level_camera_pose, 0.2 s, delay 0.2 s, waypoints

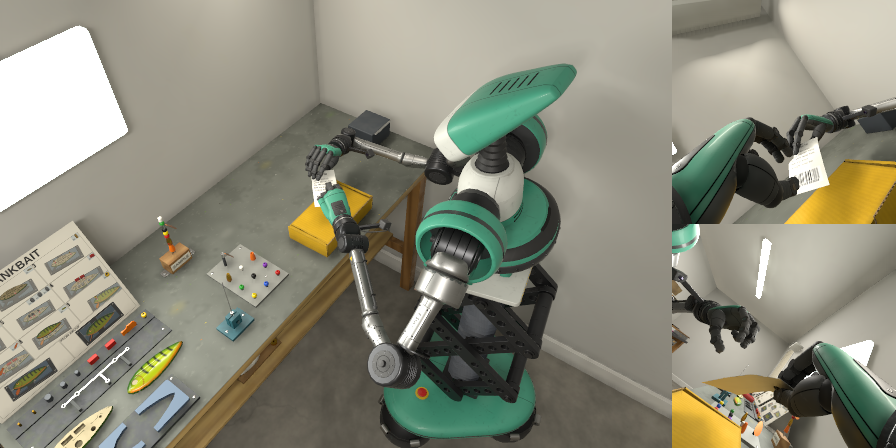R -94 1077 1206, -46 40 -79, -13 -91 -39, 0, tips 16 43 124, 21 55 126, 4 52 125, -12 49 122, -28 50 109. L -44 1058 1086, -20 65 73, 24 76 -60, 26, tips 15 -26 125, 24 -67 125, 6 -67 125, -10 -40 66, -22 -39 60. Base. Camera 1230, -3 73 68, 100 4 0
R477769551454540421487409461000t500500500i500500500m500500500r500500500l500500500 L489765521480565573524576440026t500500500i500500500m500500500r500500500l500500500 B500500500

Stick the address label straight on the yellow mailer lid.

R477768551455537419485407467000t498511496i500491496m500498499r500498500 L488764520480560578520580443027r500500499l501500500
